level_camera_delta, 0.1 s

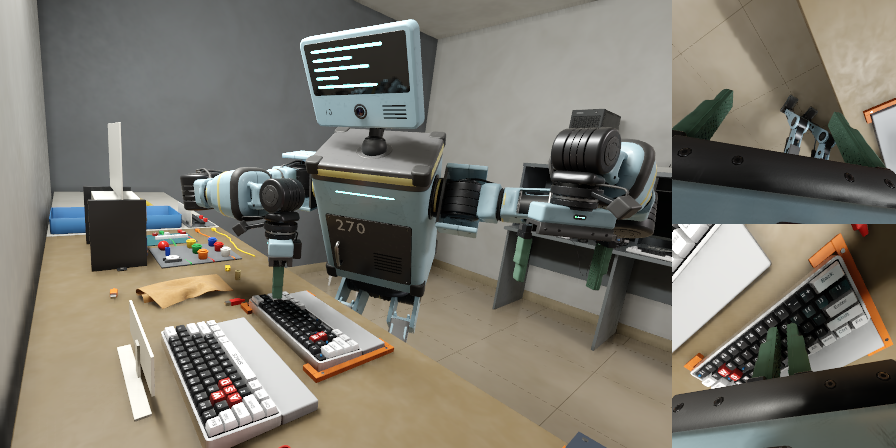R -101 298 696, 1 100 -1, -21 1 98, 9. L 385 166 542, 0 100 -1, -100 0 8, 110. Base. Camera 375, 2 20 98, 100 -9 0

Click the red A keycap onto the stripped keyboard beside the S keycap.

R464500539500518500501 L500500500500500500500 B500500500
